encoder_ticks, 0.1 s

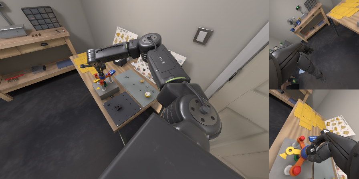R joints 101 42 -113 84 61 -69 87, 642 -285 175, 1 0 -100, 82 -58 1, 30, tips 13 17 105, 20 59 106, 5 60 106, -8 36 47, -18 35 42. L joints 136 54 -119 118 84 -68 64, 502 202 342, 0 0 -100, -100 0 0, 81, tips 13 10 103, 18 -89 104, 3 -90 105, -11 -90 102, -24 -88 86. Torso joints 734. Base. Head -48 49. Camera 107 -58 593, 44 -49 -75, -74 -67 0
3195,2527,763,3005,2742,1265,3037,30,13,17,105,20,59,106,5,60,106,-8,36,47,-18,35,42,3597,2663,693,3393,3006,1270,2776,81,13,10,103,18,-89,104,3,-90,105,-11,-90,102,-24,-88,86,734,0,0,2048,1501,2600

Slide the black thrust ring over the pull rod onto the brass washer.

3191,2527,763,3003,2740,1269,3038,32,13,16,105,20,61,106,5,61,105,-8,35,47,-18,34,43,3597,2663,693,3394,3006,1270,2776,81,13,10,103,18,-89,104,3,-90,105,-11,-90,102,-24,-88,86,734,0,0,2048,1502,2600
